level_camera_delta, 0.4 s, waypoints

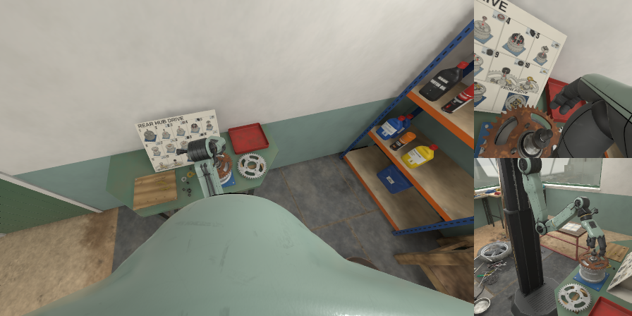R -110 681 436, 0 100 0, 23 0 97, 98, tips 20 -2 149, 31 114 151, 8 116 150, -14 49 79. Base. Head -3 58. Camera 894, 0 85 53, 100 0 0

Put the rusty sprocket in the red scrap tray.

R500569500500500500498t499500500i500500499m500498500r500500500 B500500500
